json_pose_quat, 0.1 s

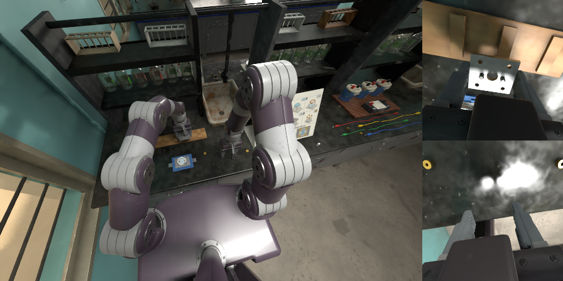R 323 -190 114, 0 0 -100, 0 -100 0, 58. L 528 22 66, 0 1 -100, 1 -100 -1, 66. Base. Camera 11 -18 778, 52 -13 -84, -24 -97 0
{"right": {"position": [0.323, -0.190, 0.114], "rotation": [0.002, 1.000, 0.000, 0.002], "gripper": 0.058}, "left": {"position": [0.528, 0.022, 0.066], "rotation": [0.003, -1.000, -0.003, 0.002], "gripper": 0.066}, "base": [0.000, 0.000, 0.000]}

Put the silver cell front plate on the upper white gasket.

{"left": {"position": [0.468, 0.039, 0.066], "rotation": [0.004, -1.000, 0.001, 0.006], "gripper": 0.060}}
